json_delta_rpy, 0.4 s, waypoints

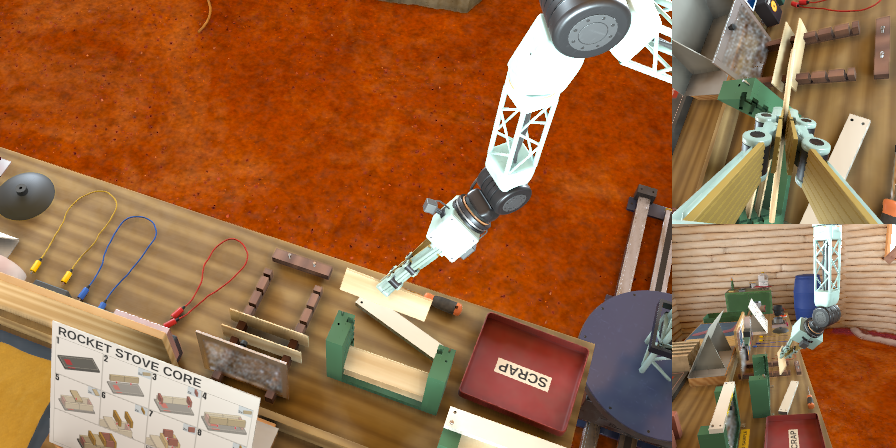R 755 436 219, 52 50 -70, 7 -84 -54, 4. Base. Camera 539 1312 1822, 20 -51 -84, -93 -36 0

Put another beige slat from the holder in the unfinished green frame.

{"arm": {"position": {"x": -39.8, "y": 25.4, "z": -10.0}, "rotation": {"roll": 11.4, "pitch": 8.9, "yaw": 3.3}, "grip": 0.00}, "base": {"forward": 0.0, "left": 0.4, "turn_left": 0.0}}
